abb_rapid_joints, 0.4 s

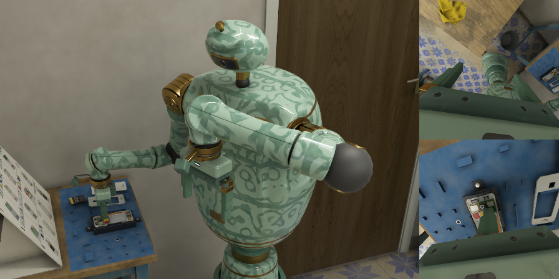R joints -15 22 24 118 76 -131 66, 260 -430 42, 1 -1 -100, -46 -89 0, 0. L joints 125 47 -91 119 -104 121 -148, 366 187 436, 0 -1 -100, 0 -100 1, 110. Torso joints 357. Base. Camera 1017 880 1074, -62 -64 -45, -72 69 -1
T_ROB_R: MoveAbsJ [-14.9,22.0,24.3,118.3,76.2,-131.1,65.6], vmax, fine, tool0;
T_ROB_R: g_MoveTo 0.0;
T_ROB_L: MoveAbsJ [125.3,46.7,-91.2,118.5,-103.8,120.9,-147.8], vmax, fine, tool0;
T_ROB_L: g_MoveTo 110.0;
Set_torso [357.0];
Set_base [0.0,0.0,0.0];

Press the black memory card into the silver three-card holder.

T_ROB_R: MoveAbsJ [-15.1,22.3,24.0,118.3,77.1,-131.8,66.7], vmax, fine, tool0;
T_ROB_L: MoveAbsJ [125.6,46.6,-91.1,118.4,-103.7,121.2,-147.9], vmax, fine, tool0;
Set_torso [355.7];
Set_base [0.1,-0.1,0.0];
